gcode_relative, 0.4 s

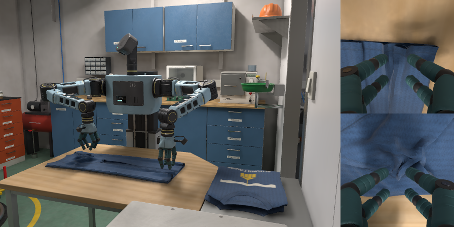R 331 -134 72, -2 0 -100, -2 -100 0, 23, tips 19 -20 131, 19 20 131, -19 20 131, -19 -20 131. L 451 351 63, 0 0 -100, 100 -2 0, 27, tips 19 22 131, 19 -21 131, -19 -22 131, -19 22 131. Base. Camera 1624 729 493, -94 -29 -16, -30 95 0

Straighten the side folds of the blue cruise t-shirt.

T1 G91 G1 X-14.4 Y-1.3 Z-21.4 A0.2 B6.1 C0.0 S23.7
T2 G91 G1 X5.2 Y-2.1 Z-21.4 A0.0 B0.0 C0.0 S27.6
